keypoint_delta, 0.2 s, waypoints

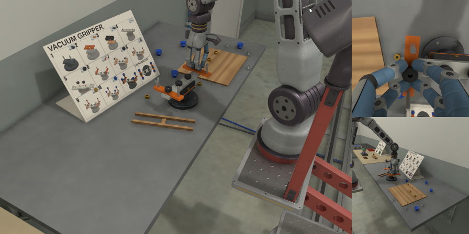R 85 629 1061, 0 100 0, -51 0 -86, 6, tips 18 -12 147, 18 10 147, -18 7 148, -18 -7 147. Base. Camera 750, 0 65 76, 100 0 0

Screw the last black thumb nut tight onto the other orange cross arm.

R500501500504499488496499513t500514494i500483492m500484490r500514492 B500500500
